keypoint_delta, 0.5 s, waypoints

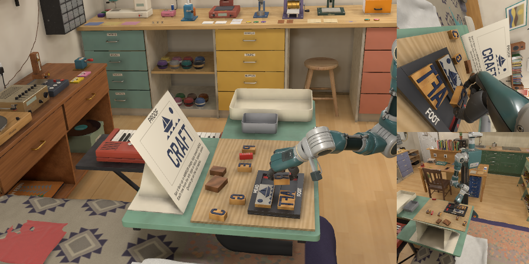R 223 826 1356, 4 86 51, -100 0 8, 29, tips 15 17 124, 15 77 125, 6 45 63, -10 42 56, -22 42 51. Base. Camera 1762, -3 43 90, 100 6 0

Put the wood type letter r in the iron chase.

R508524501511497493544498503t501521496i502480496m500500500r500500500l500500500 B500500500
